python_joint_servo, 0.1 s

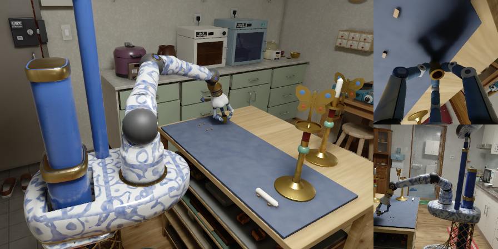R joints 104 -68 117 77 63 48 -5, 570 404 838, 39 9 -92, 89 21 40, 24, tips 0 -21 146, 18 10 146, -17 9 145. Torso joints 483. Base. Camera -70 -757 1410, 31 85 -43, 94 -34 2
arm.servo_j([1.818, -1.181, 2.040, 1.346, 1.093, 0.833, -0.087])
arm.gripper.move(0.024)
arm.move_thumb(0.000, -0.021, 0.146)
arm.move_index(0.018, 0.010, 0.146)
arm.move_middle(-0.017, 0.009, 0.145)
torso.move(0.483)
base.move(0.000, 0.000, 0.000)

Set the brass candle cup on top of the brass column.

arm.servo_j([1.741, -1.054, 2.005, 1.509, 1.072, 0.826, -0.194])
arm.gripper.move(0.009)
arm.move_thumb(0.000, -0.009, 0.141)
arm.move_index(0.000, 0.001, 0.136)
arm.move_middle(0.000, 0.001, 0.137)
